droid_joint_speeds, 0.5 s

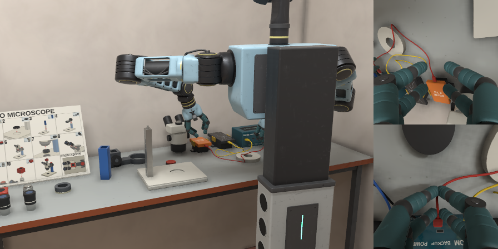R joints 43 37 -61 91 47 -76 -52, 519 -171 50, 22 5 -97, -15 99 2, 0, tips 19 -2 132, 19 9 133, -19 12 131, -19 -5 131. L joints 92 67 -113 122 83 -47 -40, 430 171 150, 19 -38 -91, 12 93 -36, 22, tips 19 19 131, 19 -19 131, -19 -19 131, -19 19 131. Torso joints 750. Base. Camera -1159 584 607, 94 -21 -25, -22 -97 -1

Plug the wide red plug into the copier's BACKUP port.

[0.00, -0.01, -0.01, -0.01, -0.01, -0.01, 0.01, 1.00, 0.000, -0.009, 0.006, 0.000, 0.016, 0.008, 0.000, 0.018, 0.008, 0.000, -0.016, 0.010, 0.00, 0.00, 0.00, 0.00, 0.00, 0.00, 0.00, 0.80, 0.000, 0.000, 0.000, 0.000, 0.000, 0.000, 0.000, 0.000, 0.000, 0.000, 0.000, 0.000, 0.000, 0.000, 0.000, 0.000]
